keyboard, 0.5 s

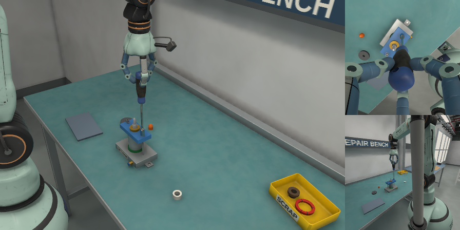R -82 417 813, 0 100 0, -68 0 -73, 25, tips 0 -21 145, 17 10 144, -18 10 144. Base. Camera 1591, 2 55 83, 100 -3 0

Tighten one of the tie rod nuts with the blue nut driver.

> f1 z11 thumb 0 -25 11 index 31 16 16 middle -29 19 19
